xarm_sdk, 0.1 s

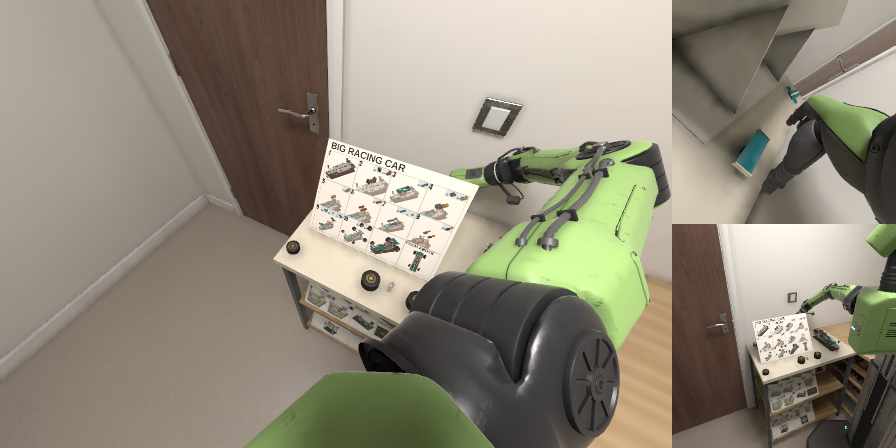R 324 -685 108, 20 -21 -96, 83 55 5, 68, tips 15 -10 124, 15 103 125, 6 43 74, -10 40 66. Base. Head -38 52. Camera 109 -47 685, 48 -38 -79, -61 -79 0
arm.set_servo_cartesian([324.2, -685.0, 107.9, 176.9, 16.7, 122.4])
arm.set_gripper_position(600)
arm.move_thumb(15.2, -9.8, 123.8)
arm.move_index(15.3, 102.6, 124.8)
arm.move_middle(6.2, 43.5, 74.2)
arm.move_ring(-9.7, 40.2, 66.2)
base.move(0.0, 0.0, 0.0)
head.move(-37.9, 52.1)

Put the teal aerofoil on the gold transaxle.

arm.set_servo_cartesian([325.2, -678.1, 92.5, 179.1, 15.4, 119.0])
arm.set_gripper_position(597)
arm.move_thumb(15.3, -9.1, 124.3)
arm.move_index(15.3, 102.5, 124.8)
arm.move_middle(6.1, 43.4, 74.3)
arm.move_ring(-9.6, 40.3, 65.6)
